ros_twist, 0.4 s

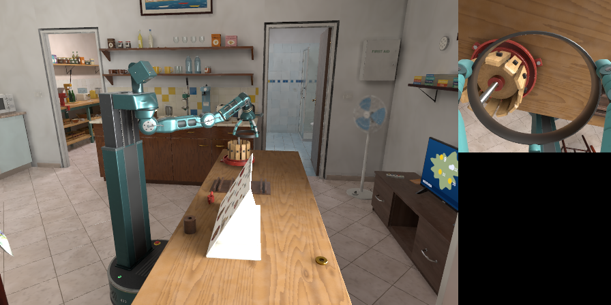R 527 446 237, 0 1 -100, -3 -100 -1, 148, tips 0 -89 149, 77 45 150, -77 44 149. Base. Camera 1108 -1302 635, -36 89 -28, 93 38 0

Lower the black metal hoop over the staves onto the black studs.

twist: {linear: {x: -0.168, y: 0.145, z: -0.035}, angular: {x: 0.05, y: 0.01, z: 0.57}}
gripper: {position: 0.147}
thumb: {thumb_x: 0.000, thumb_y: 0.001, thumb_z: 0.003}
index: {index_x: 0.000, index_y: 0.000, index_z: 0.000}
middle: {middle_x: 0.000, middle_y: 0.000, middle_z: 0.000}
cmd_vel: {linear: {x: 0.000, y: 0.000}, angular: {z: 0.000}}
